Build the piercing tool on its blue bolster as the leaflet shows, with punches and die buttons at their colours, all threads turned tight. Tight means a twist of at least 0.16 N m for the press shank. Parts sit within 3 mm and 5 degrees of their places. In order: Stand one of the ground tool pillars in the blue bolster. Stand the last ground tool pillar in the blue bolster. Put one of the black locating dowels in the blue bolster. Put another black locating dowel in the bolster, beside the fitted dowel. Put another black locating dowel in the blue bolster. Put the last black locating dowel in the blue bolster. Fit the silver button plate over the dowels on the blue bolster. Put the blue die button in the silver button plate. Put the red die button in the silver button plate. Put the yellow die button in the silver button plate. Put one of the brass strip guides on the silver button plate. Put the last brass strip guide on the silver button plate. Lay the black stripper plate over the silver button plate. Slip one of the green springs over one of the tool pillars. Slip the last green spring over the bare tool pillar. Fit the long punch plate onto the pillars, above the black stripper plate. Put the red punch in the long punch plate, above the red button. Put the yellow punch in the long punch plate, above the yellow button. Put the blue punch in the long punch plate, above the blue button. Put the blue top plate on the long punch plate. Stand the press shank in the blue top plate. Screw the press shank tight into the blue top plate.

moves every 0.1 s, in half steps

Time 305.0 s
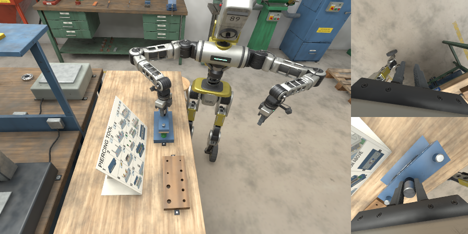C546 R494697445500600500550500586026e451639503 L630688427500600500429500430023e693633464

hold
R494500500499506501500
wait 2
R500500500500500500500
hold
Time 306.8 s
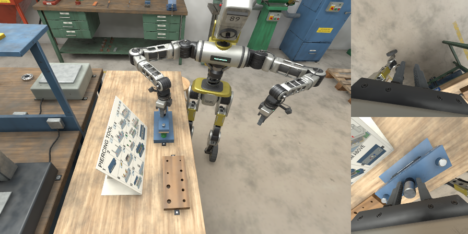C546 R494697445500600500524500597036e451639503 L630688427500600500428500430023e693633464

R496500499500392500500
R500500500500390500500e497492503
R500500500500388500500
R500500500500388500500
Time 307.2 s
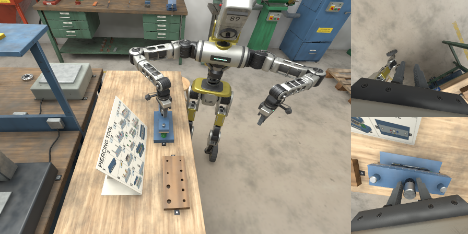C546 R493697445500600500446500584036e451638504 L630688427500600500428500430023e693633464

R500500500500390500500
R500500500500390500500
R500500500500388500500
R500500500500388500500e499496501
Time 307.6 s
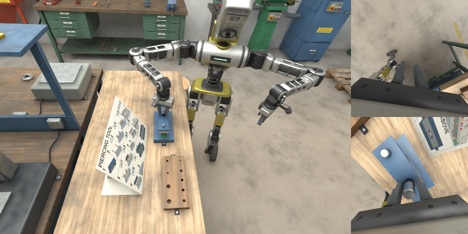C546 R493697445500600500402500519036e451639504 L630688427500600500428500430023e693633464

R500500500500390500500
R500500500500390500500
R500500500500388500500
R500500500500388500500e499496501
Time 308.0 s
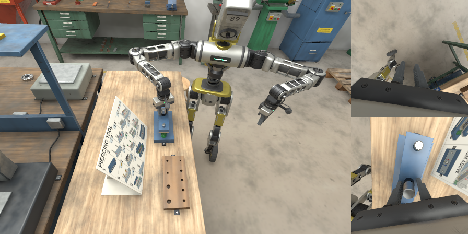C546 R493697445500600500419500441036e451639504 L630688427500600500428500430023e693633464

R500500500500390500500
R500500500500390500500
R500500500500390500500
R500500500500390500500e499496501
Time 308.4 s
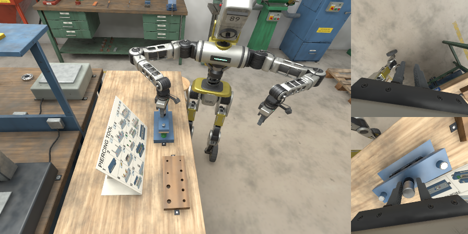C546 R493697445500600500486500401036e451639504 L630688427500600500428500430023e693633464

R500500500500388500500
R500500500500388500500
R500500500500390500500
R500500500500390500500e499496501
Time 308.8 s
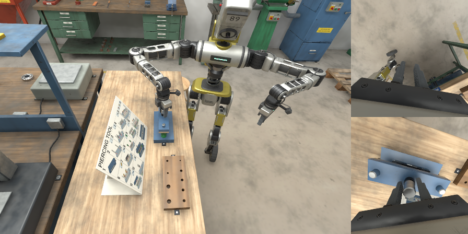C546 R493697445500600500562500422036e451638504 L630688427500600500428500430023e693633464

R500500500500388500500
R500500500500388500500
R500500500500390500500
R500500500499390499500e500494500
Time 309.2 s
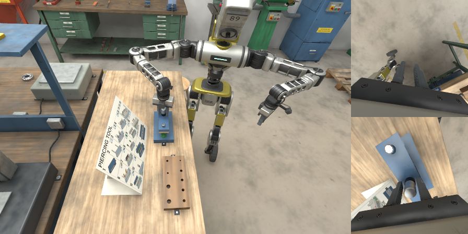C546 R493697445500600500600500492036e451638503 L630688427500600500428500430023e693632464

R500500500499390499500
R500500500500418500500
R501500501501460501500
hold
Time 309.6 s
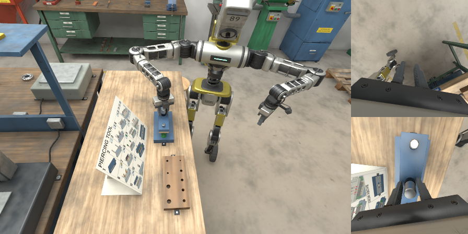C546 R494697445500600501592500539036e451637503 L630688427500600500428500430023e693633464

R500500500
R500500500500502500464
hold
hold
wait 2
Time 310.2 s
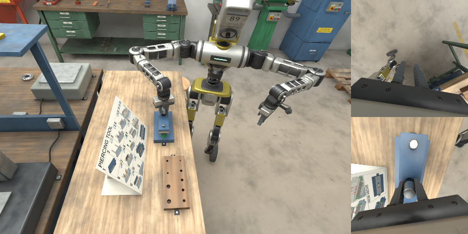C546 R494697445500600501592500538026e451637503 L630688427500600500428500430023e693633464

R497500500500528500500
R497500500500572500500
R497500500500602500500
R499500499500610500500e499496501
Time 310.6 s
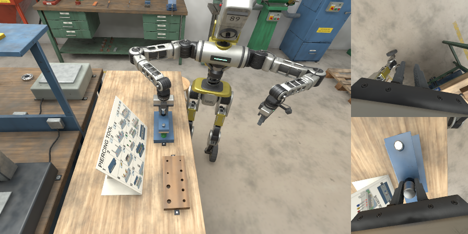C546 R494697445500600501600500496026e451638503 L630688427500600500429500430023e693633464

R499500499499612501500
R499500499499612501500
R497500500500612500500
R497500500500612500500
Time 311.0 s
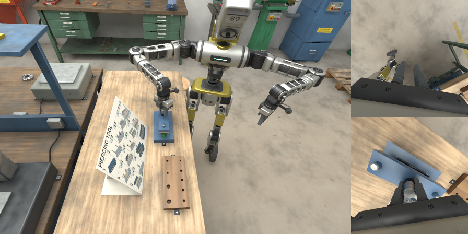C546 R494697445500600500566500425026e451638504 L630688427500600500428500430023e693633464

R497500500500612503500e499500501
R499500499500612503500
R497500500501612501500
R497500500500610500500e500496500
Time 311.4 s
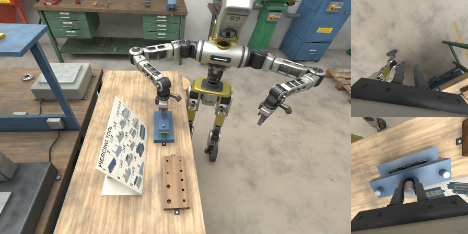C546 R494697445500600500490500400026e451639504 L630688427500600500428500430023e692633464

R497500500501610501500
R497500500501612501500
R497500500501612501500
R497500500500612500500
